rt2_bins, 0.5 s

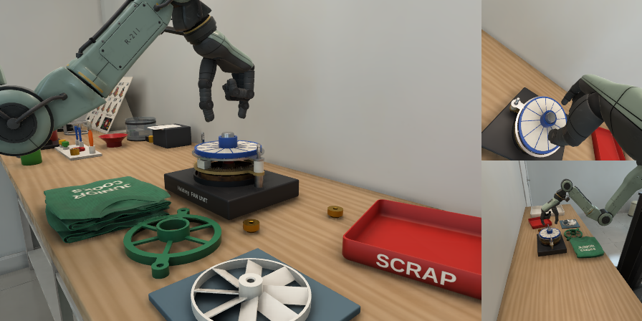R 641 -175 191, -1 0 -100, 97 -22 -1, 43, tips 19 13 149, 19 98 150, 8 52 90, -13 48 80. Base. Camera 81 -676 269, 75 62 -24, 63 -77 -2

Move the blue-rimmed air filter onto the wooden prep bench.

0 132 130 118 128 128 135 160 128 128 128 128 128 128 128 128 128 128 128 128 128 128 128
